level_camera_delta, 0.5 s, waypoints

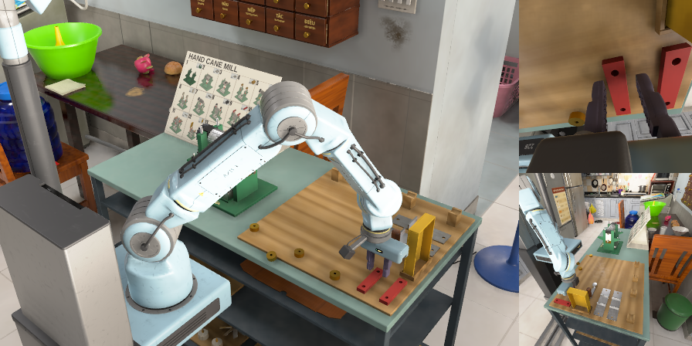R 245 918 1082, 0 100 0, 76 0 -65, 31. Base. Camera 955, -1 52 86, 100 3 0

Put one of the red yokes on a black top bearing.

R502516500500500500500 B500499500
